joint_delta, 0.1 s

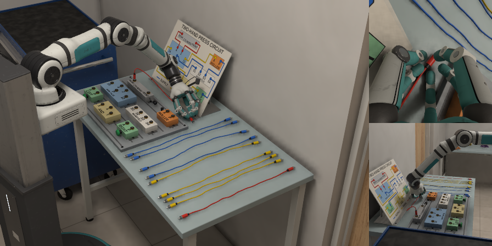R joints -5 79 56 -48 68 -119, 695 -113 27, -12 -70 -71, -90 37 -22, 29, tips 0 -23 147, 21 -7 147, 13 18 147, -13 18 147, -19 -7 146. Torso joints 793. Base. Camera -770 -1561 1346, 58 59 -55, 71 -70 0

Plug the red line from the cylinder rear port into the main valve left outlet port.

R501507495499499500500t500500500i500500500m500500500r500500500l497500501 B500500500
